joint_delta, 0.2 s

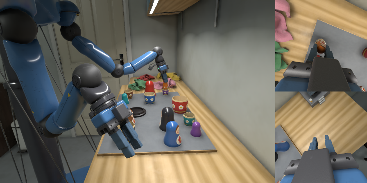R joints 30 5 133 0 -102 0, 460 -436 175, 51 -29 -81, -50 -87 0, 28. L joints 19 38 78 2 -100 -8, 659 409 128, 25 5 -97, 18 -98 -1, 28. Torso joints 642. Base. Camera 498 -786 449, -4 95 -32, 100 3 -6

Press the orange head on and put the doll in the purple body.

L500487481500532499473 B500500500
